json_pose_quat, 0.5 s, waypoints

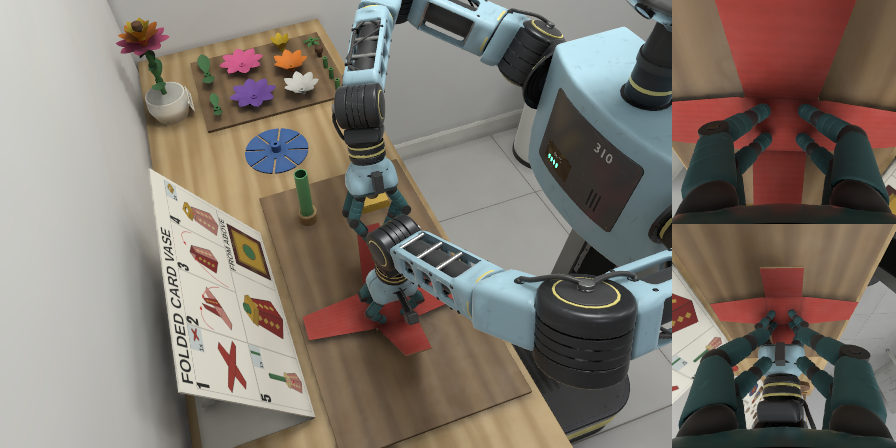R 427 -80 171, 2 40 -91, -100 5 -1, 28, tips 19 -22 131, 19 22 131, -19 22 131, -19 -22 131. L 435 -3 35, 0 -7 -100, 100 0 0, 28, tips 19 22 131, 19 -22 131, -19 -22 131, -19 22 131. Base. Camera 622 430 882, -14 -60 -78, -95 31 -7
{"right": {"position": [0.427, -0.080, 0.171], "rotation": [0.152, -0.676, 0.708, 0.141], "gripper": 0.028, "thumb": [0.019, -0.022, 0.131], "index": [0.019, 0.022, 0.131], "middle": [-0.019, 0.022, 0.131], "ring": [-0.019, -0.022, 0.131]}, "left": {"position": [0.435, -0.003, 0.035], "rotation": [0.025, 0.708, 0.705, -0.025], "gripper": 0.028, "thumb": [0.019, 0.022, 0.131], "index": [0.019, -0.022, 0.131], "middle": [-0.019, -0.022, 0.131], "ring": [-0.019, 0.022, 0.131]}, "base": [0.000, 0.000, 0.000]}

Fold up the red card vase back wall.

{"right": {"position": [0.425, -0.078, 0.170], "rotation": [0.147, -0.653, 0.730, 0.139], "thumb": [0.019, -0.023, 0.132], "index": [0.019, 0.023, 0.131]}, "left": {"position": [0.440, -0.003, 0.043], "rotation": [0.025, 0.723, 0.690, -0.021], "gripper": 0.062, "thumb": [0.019, 0.045, 0.131], "index": [0.019, -0.046, 0.131], "middle": [-0.019, -0.041, 0.131], "ring": [-0.019, 0.040, 0.131]}}
